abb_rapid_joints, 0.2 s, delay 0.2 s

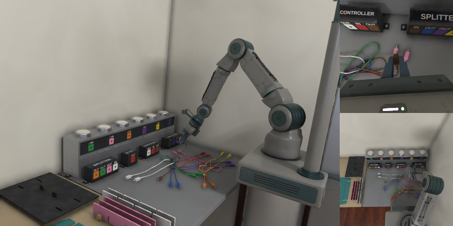R joints 20 42 10 120 -29 -11 6, 587 -67 82, 49 9 -87, 17 -99 0, 12. Torso joints 586. Camera -154 1229 573, 53 -82 -22, -83 -55 8
MoveAbsJ [20.0,42.0,9.9,120.1,-29.1,-10.6,6.1], vmax, fine, tool0;
g_MoveTo 11.9;
Set_torso [585.9];

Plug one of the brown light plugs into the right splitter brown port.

MoveAbsJ [17.9,48.8,4.0,114.1,-23.4,-13.0,7.8], vmax, fine, tool0;
g_MoveTo 0.0;
